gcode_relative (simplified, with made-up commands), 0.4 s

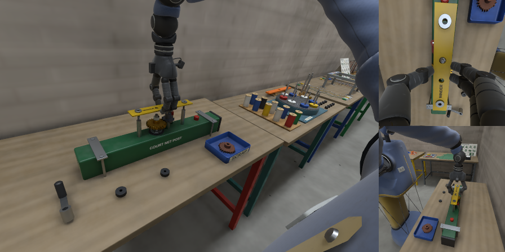R 679 -147 189, 0 -1 -100, -100 -2 0, 34, tips 0 -29 176, 15 28 178, -15 28 178. Camera 152 163 472, 65 -56 -51, -60 -79 11

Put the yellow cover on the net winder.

G91 G1 X-0.3 Y-0.4 Z-1.5 A0.0 B0.0 C0.0 S19.6
